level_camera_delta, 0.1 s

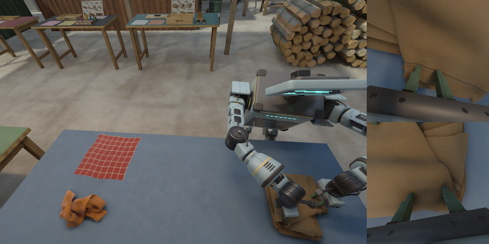R 443 876 248, 23 97 0, -5 1 -100, 60. L 620 884 291, -11 99 -1, 6 2 100, 30. Base. Camera 1736, -3 72 69, 100 4 0

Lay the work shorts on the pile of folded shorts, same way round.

R501503500500500500500 L506502500500500500500 B500500500
